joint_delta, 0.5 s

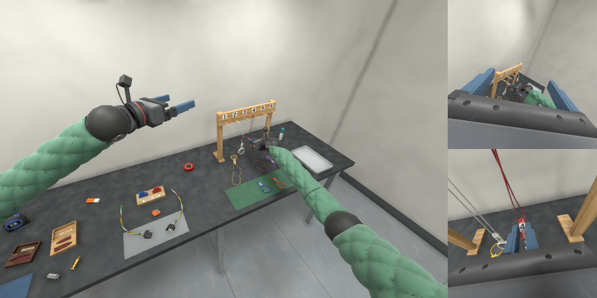R joints 47 12 -41 56 -118 26 -29, 1105 -37 120, 74 54 -41, 59 -81 0, 13. L joints 29 61 -20 142 33 -44 -131, 663 229 567, 86 -51 -7, -50 -86 11, 110. Torso joints 836. Camera 150 15 807, 77 10 -63, 13 -99 0

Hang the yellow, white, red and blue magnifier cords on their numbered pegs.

R500499500500498501502494 L500500499499500500500500
